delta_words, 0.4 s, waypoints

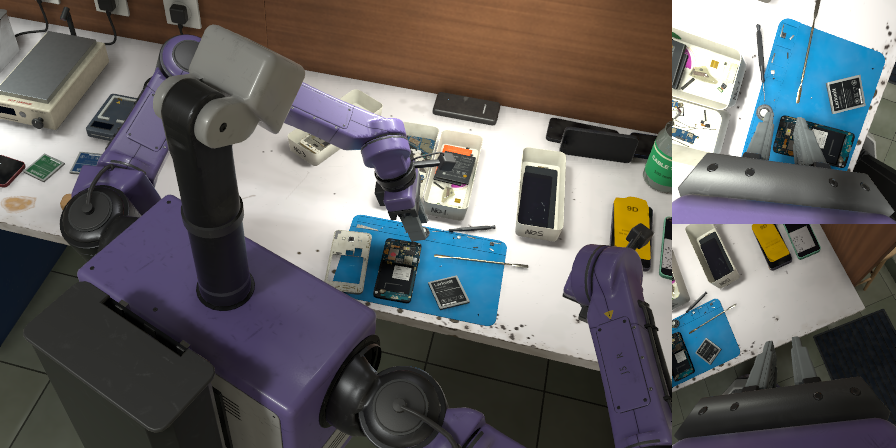R 391 986 714, 25 87 43, 86 0 -50, 24. L 147 1107 974, 34 94 -4, -13 0 -99, 30. Base. Camera 1165, 0 75 66, 100 0 0

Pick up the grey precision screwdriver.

R right 0 L right 42 up 13 away 30 tipnear 1 ccw 12 tipright 10 B500500500
